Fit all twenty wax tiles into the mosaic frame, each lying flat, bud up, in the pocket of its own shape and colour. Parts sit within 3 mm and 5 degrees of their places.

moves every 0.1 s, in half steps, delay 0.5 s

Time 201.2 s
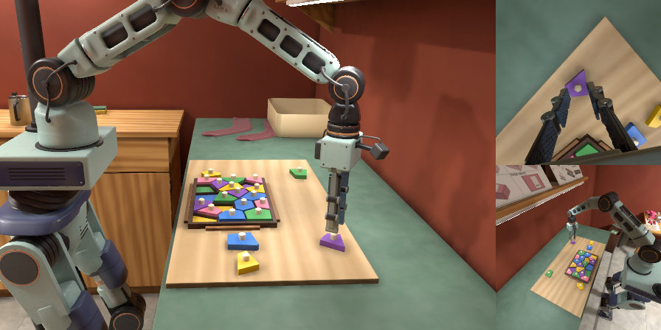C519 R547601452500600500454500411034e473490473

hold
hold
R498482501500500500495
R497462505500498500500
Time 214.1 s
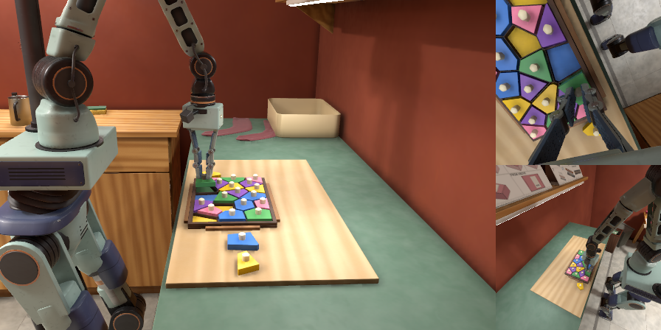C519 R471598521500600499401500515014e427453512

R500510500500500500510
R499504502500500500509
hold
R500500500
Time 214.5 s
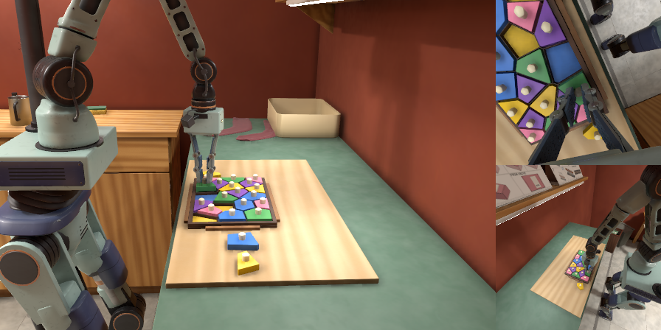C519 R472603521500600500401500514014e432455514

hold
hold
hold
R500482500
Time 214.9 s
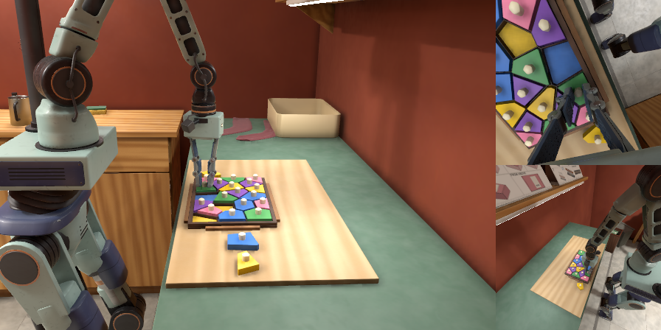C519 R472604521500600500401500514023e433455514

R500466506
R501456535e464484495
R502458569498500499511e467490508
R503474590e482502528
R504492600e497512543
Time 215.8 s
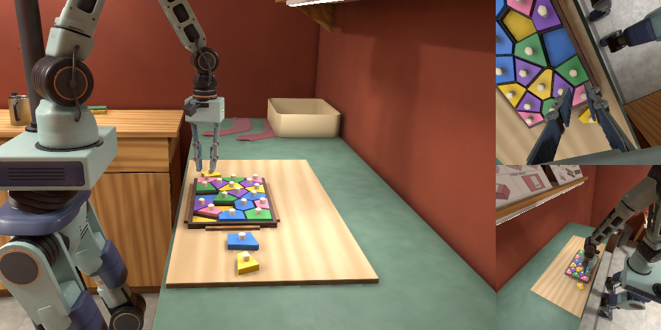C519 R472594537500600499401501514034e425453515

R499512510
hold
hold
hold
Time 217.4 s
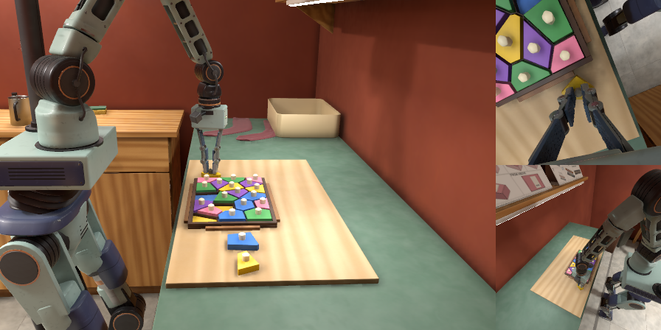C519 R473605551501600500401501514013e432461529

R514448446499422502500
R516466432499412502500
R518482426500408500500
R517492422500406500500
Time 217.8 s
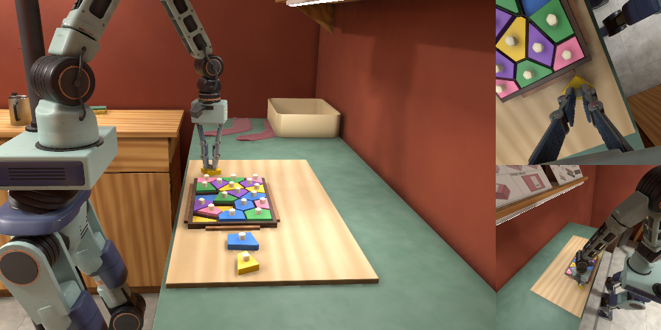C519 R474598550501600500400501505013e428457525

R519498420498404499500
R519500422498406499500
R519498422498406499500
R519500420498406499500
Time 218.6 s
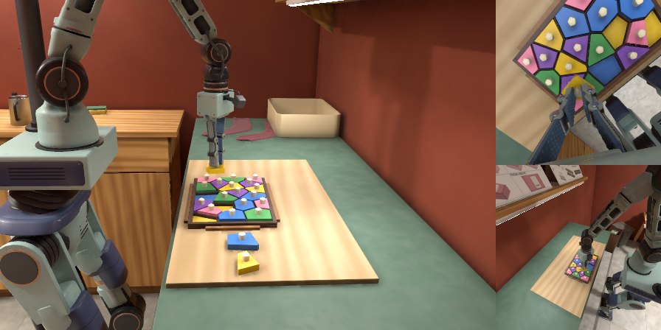C519 R480590519500600500473500404013e429451501

R514524438498418499500
R512528454498432499500
R507528473498452499500
R503522490500474500500
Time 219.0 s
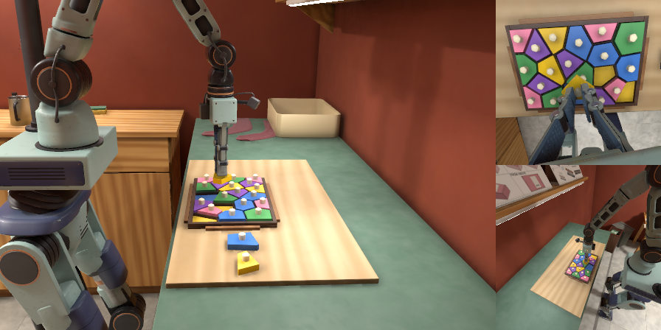C519 R485591499500600501551501414013e431451492

R500512500501490498500
hold
hold
hold
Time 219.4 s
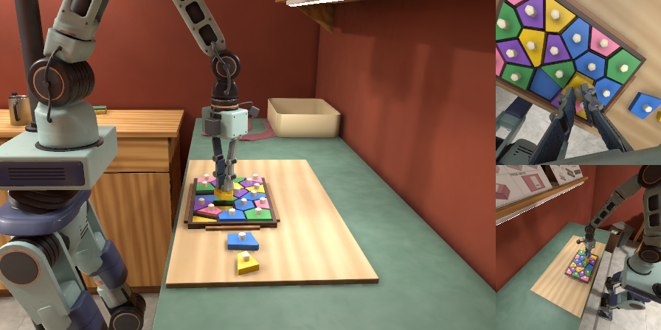C519 R487597490499600500583500444013e437454485

R498512499
R498524499
R500526500
R500520500
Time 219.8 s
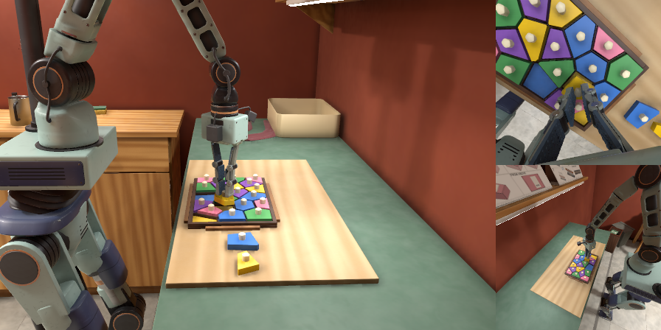C519 R487598491500600500584500446013e438455484

R500514500
R500510500500500500510
R500504500500500500509
R500500500
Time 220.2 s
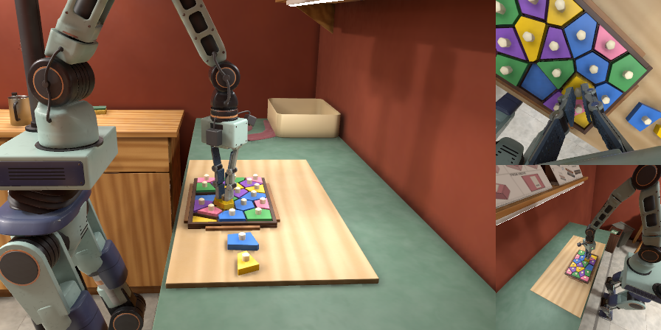C519 R486602491500600500584500446013e441457484

hold
hold
hold
R500484500
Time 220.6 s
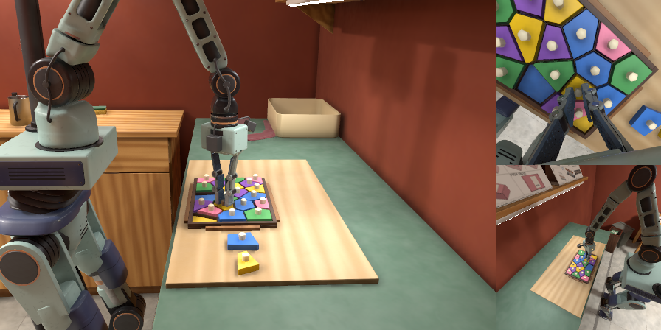C519 R487604491500600500584500446023e443458484

R502466494
R507458467
R515458436500504500511
R521470414499506502500
R524486403499506502500
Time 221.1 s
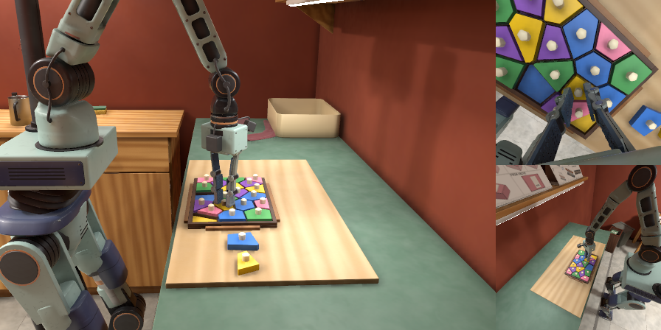C519 R486604491500600500584500446023e442457484

R522496400500506500500
R522500400
R523500398498504499500
R522500402498506499500
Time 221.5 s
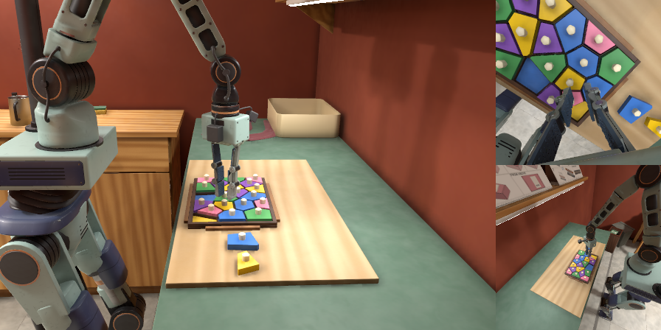C519 R489594479500600500583500444033e436454479

R522502402498506499500
R521504404498506499500
R519510412
R517516430499504498500
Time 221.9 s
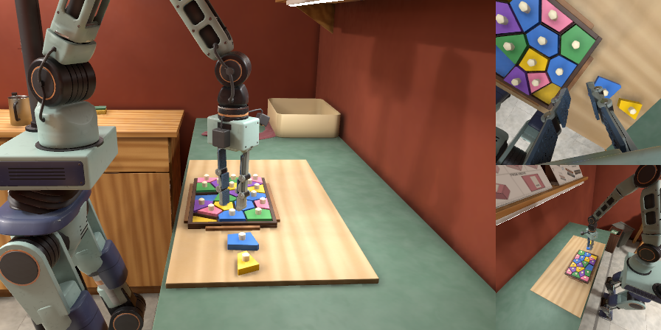C519 R494594457500600500581500441034e438457469

R510518455
R506516477498502499500
R503510490
hold
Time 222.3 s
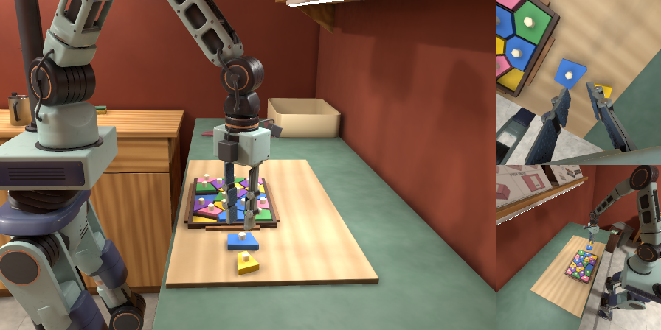C519 R498594438499600500579500438034e442463460

hold
hold
R500518500
R498534499
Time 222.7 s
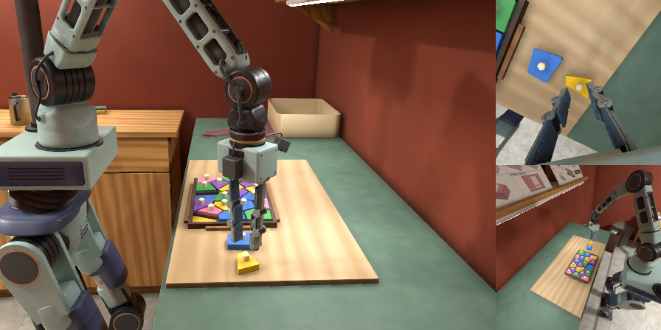C519 R500598429500600500578500437034e444466456

R499534498
R500522500500500500475
R500512500
R500506500
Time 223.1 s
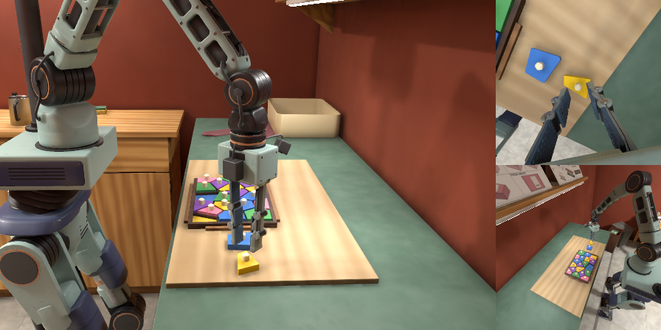C519 R500599429500600499578499437034e444467456

R500502500
hold
hold
hold
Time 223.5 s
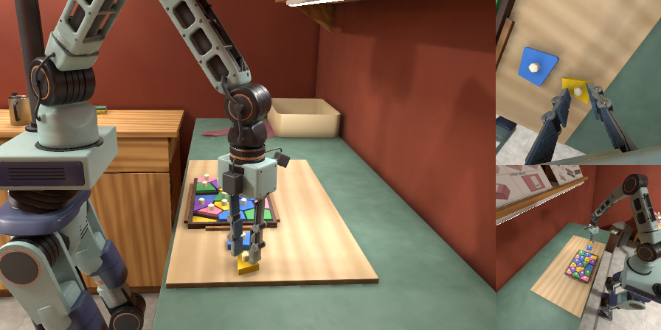C519 R500605429500600499578500437024e447469454

hold
R499484502
R499464504500506500500
R489444518500534500500
R478438538502564501500
R468446558502582501500
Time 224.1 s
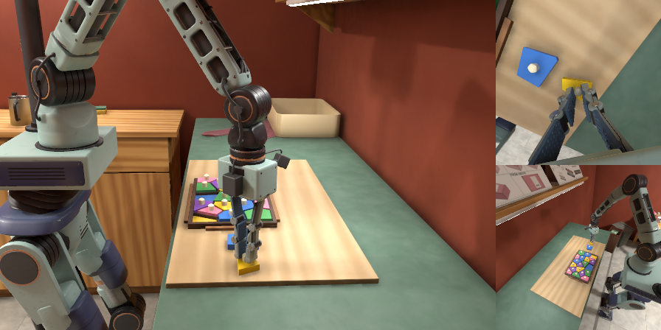C519 R500605429500600499578500437014e447469454

R460462572502588501500
R459482578499590502500
R456494581499590502500
R455500583502590501500
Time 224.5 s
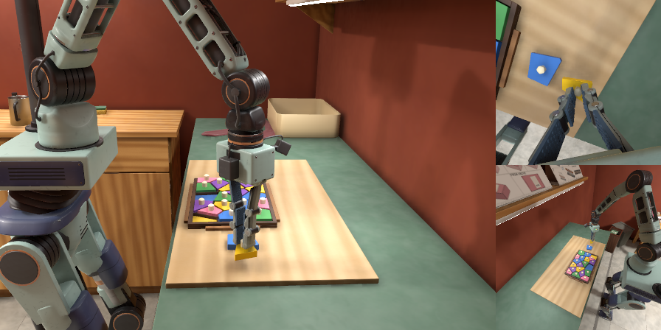C519 R497595433500600499560499420014e442462461

R454502581502590501500
R454506579502590501500
R456514579502590501500
R464524567502580501500
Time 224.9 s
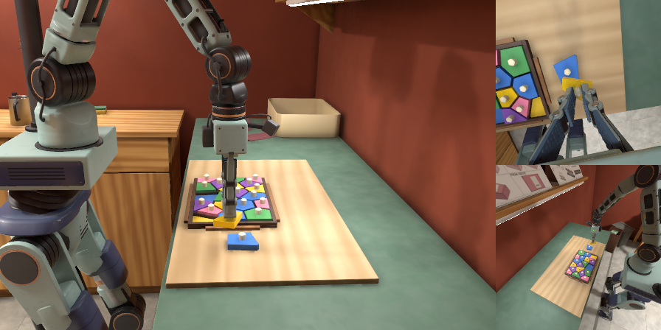C519 R487589452500600499488499401014e435454476

R472532551502566501500
R484530529500544500500
R495524511500524500500
R499514502
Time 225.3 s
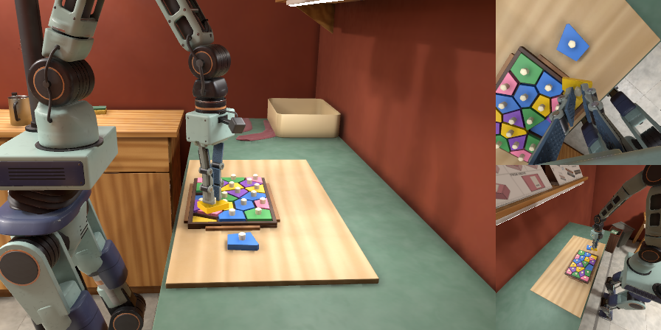C519 R479591468501600499434500425014e429450486

hold
R498500499500500500500
hold
R500502500
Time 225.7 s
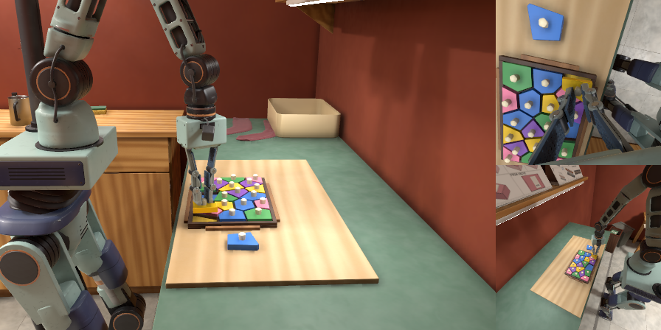C519 R475597475500600499412500452014e432452490

R502510501
R501520502
R499522502
R499520502
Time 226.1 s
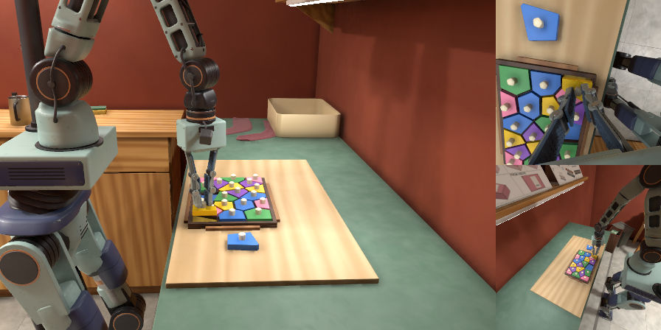C519 R475598475500600500411500453014e433452490

R500516500
R500510500502500501510
R500504500502500501509
hold
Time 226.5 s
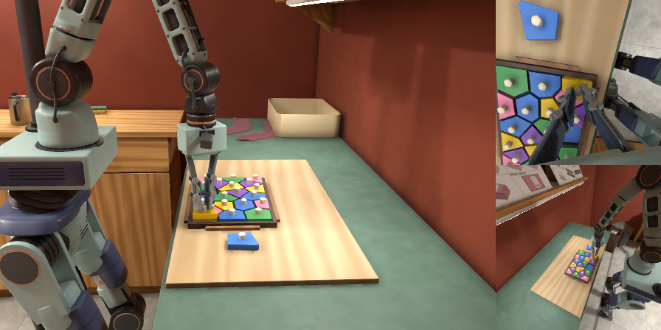C519 R475601475500600499412500453014e436454489

hold
hold
hold
R500486500
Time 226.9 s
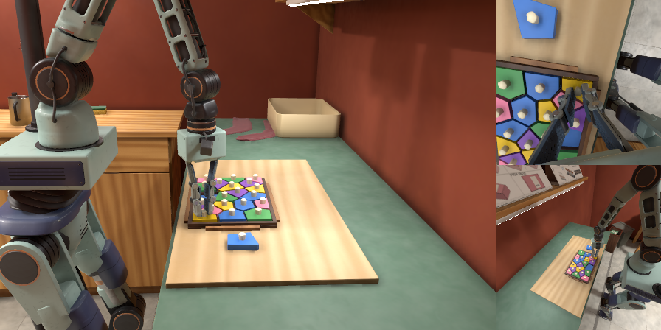C519 R475604475500600500412500453023e439455488

R503470497
R515460481
R535458462500498500511
R551470447499496502500
R558486439499496502500
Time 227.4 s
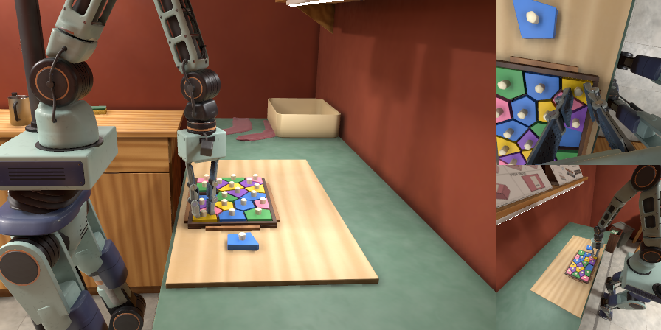C519 R475603475500600500412500453023e438454489

R559498435498496499500
R556504438499496498500
R552510445501496498500
R543516455500496500500
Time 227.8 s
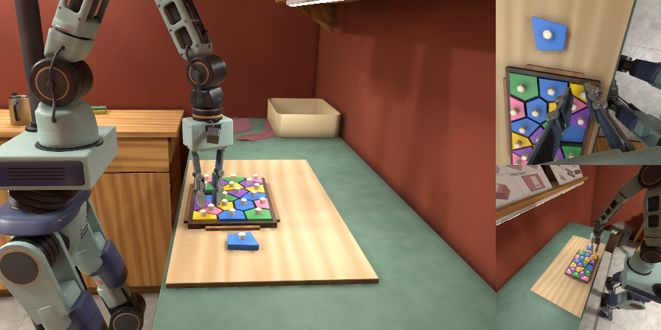C519 R481594468500600500412500452028e435453487

R527518470
R514516485
R505510495
hold
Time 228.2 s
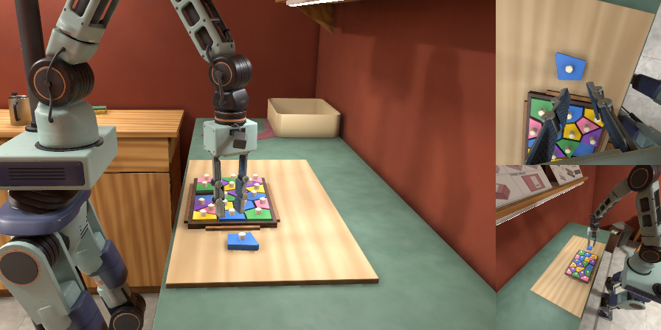C519 R495595453499600500414500449034e444458481

hold
hold
R499516502
R499532502
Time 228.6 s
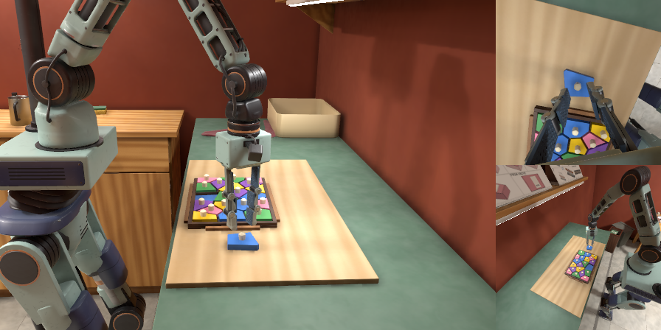C519 R498598450499600500414500449034e448462479

R499532502
R499522502500500500475
R500512500
R500506500
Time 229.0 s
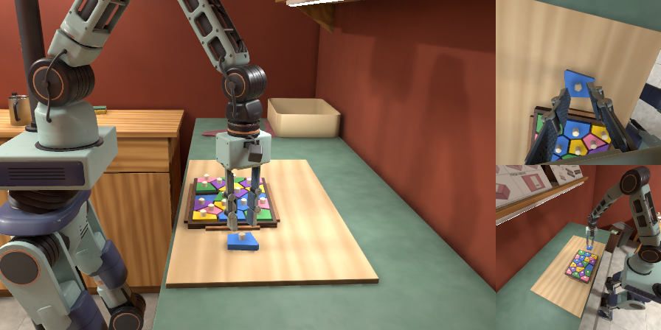C519 R498601450500600500414500449034e449462478

hold
hold
R500482500
R498462506500496500500
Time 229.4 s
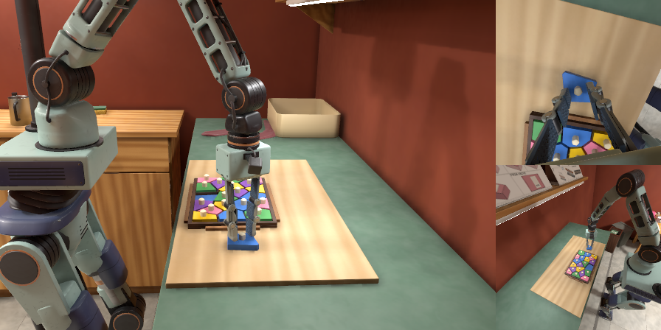C519 R498605451499600500414499449021e452465477

R489442524501476498500
R479434548500452500500
R468446572500442500500
R462468587499438502500
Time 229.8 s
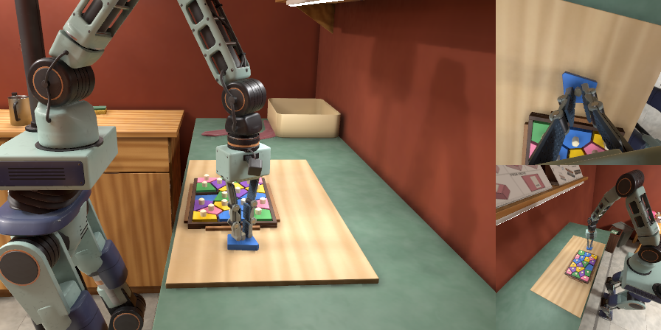C519 R498602451500600500414500448014e452464478

R458486594499438502500
R457496598499436502500
R457500598502438501500
R457502598502438501500
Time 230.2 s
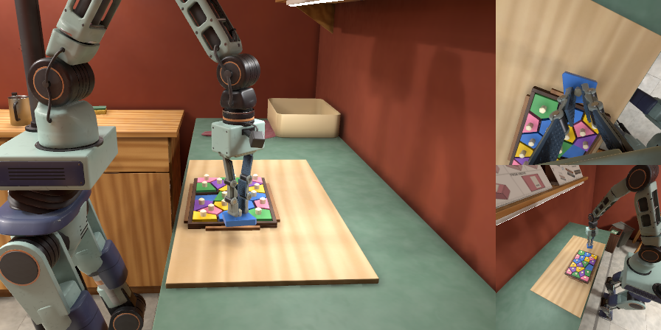C519 R493591460501600500433500426014e439455482

R458506596502438501500
R458510594501438502500
R464522581501444502500
R473532561502456501500
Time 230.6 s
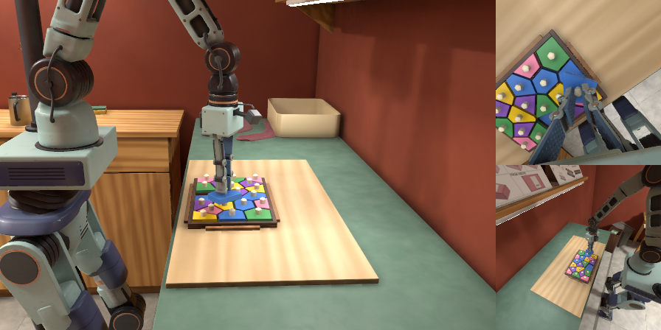C519 R484589482500600499476499403014e430451489

R484532535502470501500
R492528516502482501500
R498516506
hold
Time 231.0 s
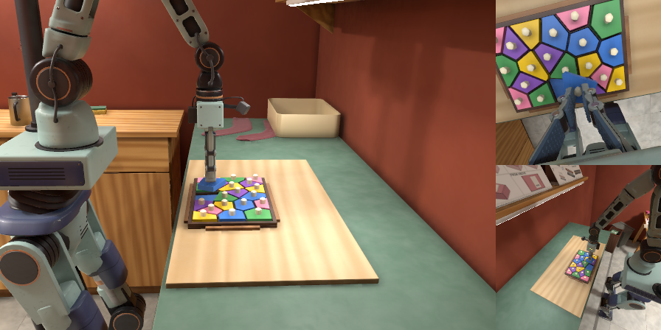C519 R475593503500600499525499403014e427450493

hold
hold
hold
R500510500
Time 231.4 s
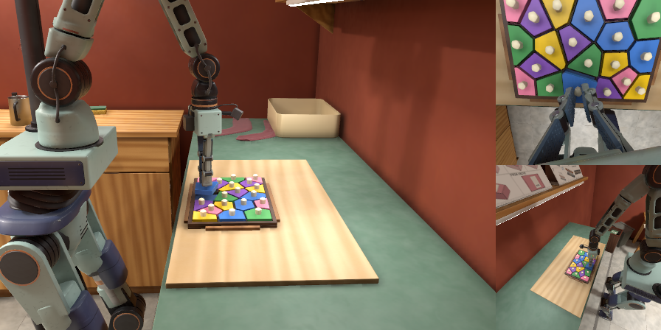C519 R473598507500600500536500407014e432452495

R500520500
R500524500
R501520498
R499516498
R500510500498500499510
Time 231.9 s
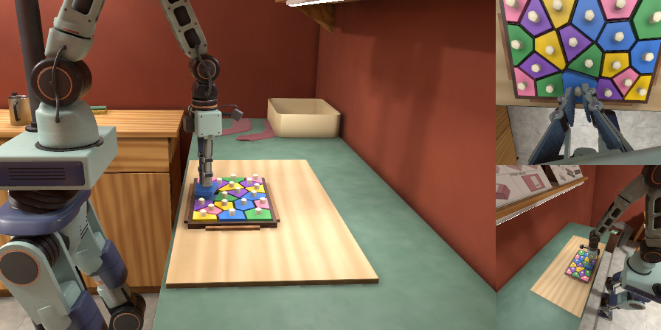C519 R473599507500600500536500407014e433452495

R500504500498500499509
hold
hold
hold
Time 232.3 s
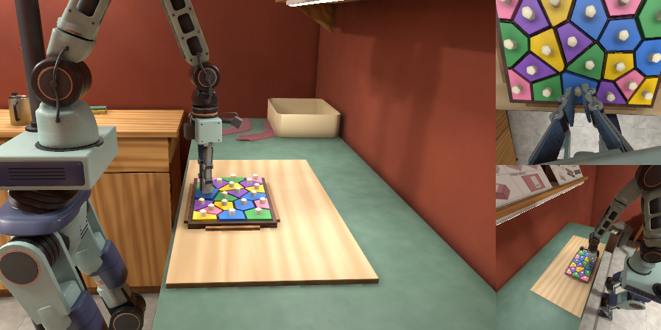C519 R473604506500600500536500407014e437454496

hold
R500486500
R500468500500500500540
R500444500500500500540
R500426500500498500540
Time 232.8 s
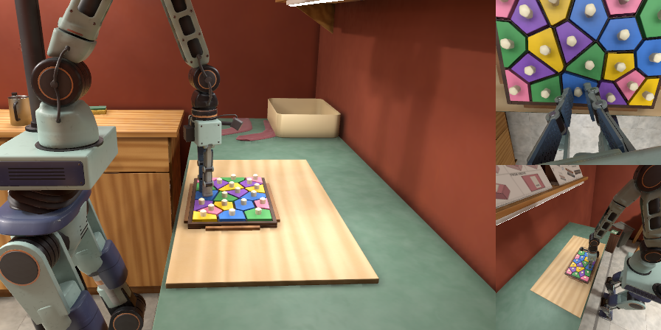C519 R473604506500600499536499407023e438454497

R500414500500498500535
R500416500
R500424500
R500436500
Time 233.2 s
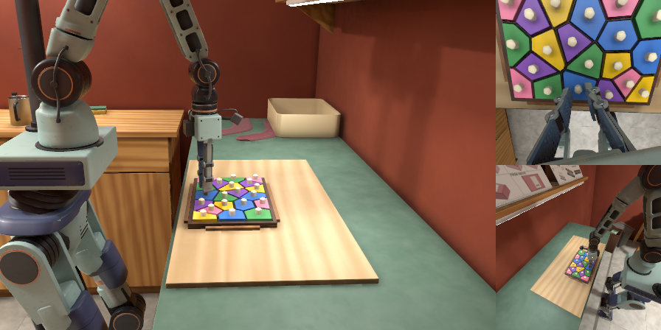C519 R473595507500600499536499407041e431451495

R500454500
R500472500
R502486501
hold
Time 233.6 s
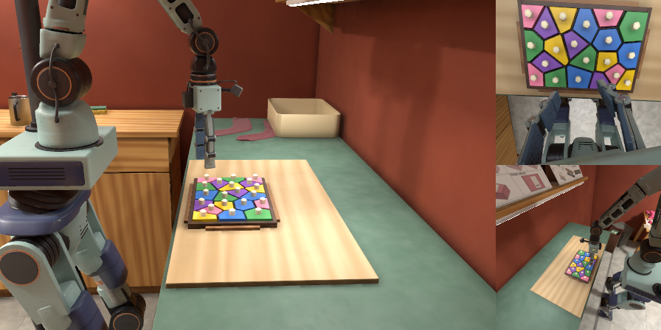C519 R473579507500600499537499407070e414446493

hold
hold
hold
hold
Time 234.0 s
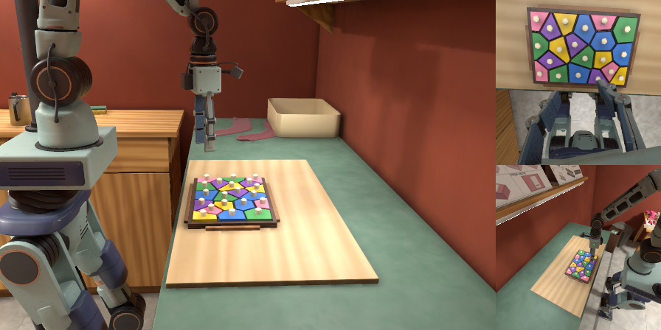C519 R473572507500600500537499407070e408445493

hold
hold
hold
hold
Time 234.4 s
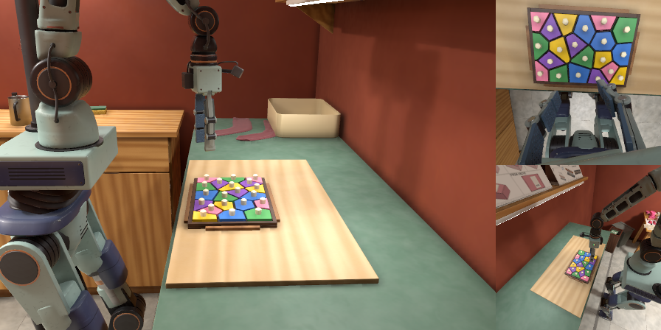C519 R473572507500600499537500407070e408445493

hold
hold
hold
hold
